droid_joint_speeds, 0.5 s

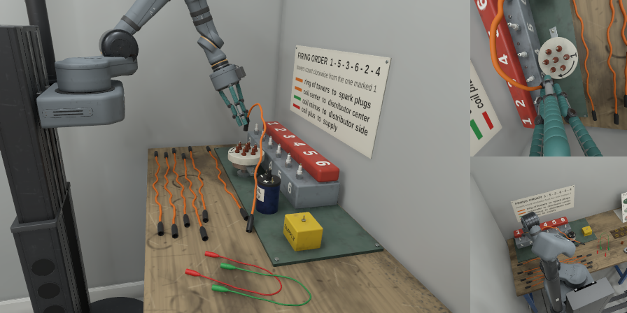R joints -53 45 33 125 -88 21 150, 563 88 200, 35 -27 -90, -89 -40 -23, 20. Torso joints 931. Base. Camera 174 -991 515, 29 88 -37, 95 -31 3

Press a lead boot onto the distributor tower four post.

[-0.70, 1.01, 0.38, -0.38, -0.93, 0.02, 0.50, 0.92, -0.001, 0.000, 0.000, 0.000]
